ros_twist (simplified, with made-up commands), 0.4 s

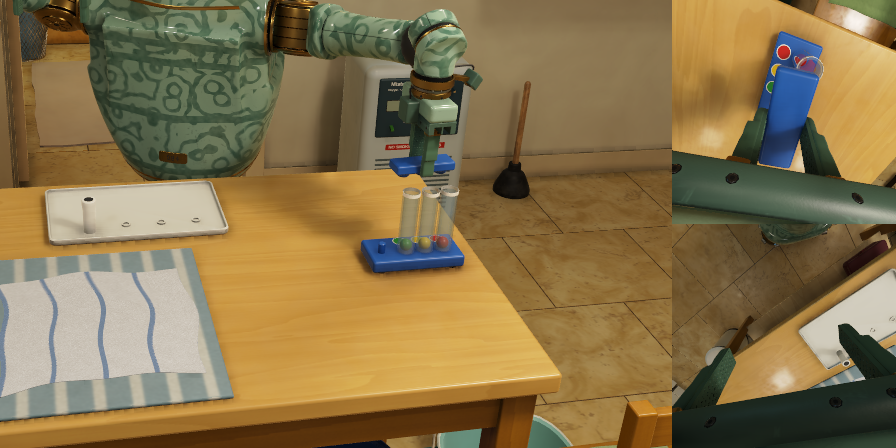R 380 -158 304, 0 0 -100, 0 100 0, 110. L 551 519 180, 1 -2 -100, 88 48 0, 35. Base. Camera 2200 564 938, -88 -9 -47, -14 99 7

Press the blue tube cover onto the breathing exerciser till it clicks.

right_twist: {linear: {x: 0.000, y: 0.000, z: 0.000}, angular: {x: 0.00, y: 0.00, z: 0.00}}
right_gripper: {position: 0.110}
left_twist: {linear: {x: 0.005, y: 0.038, z: -0.031}, angular: {x: 0.01, y: 0.01, z: -0.20}}
left_gripper: {position: 0.000}
cmd_vel: {linear: {x: 0.000, y: 0.000}, angular: {z: 0.000}}
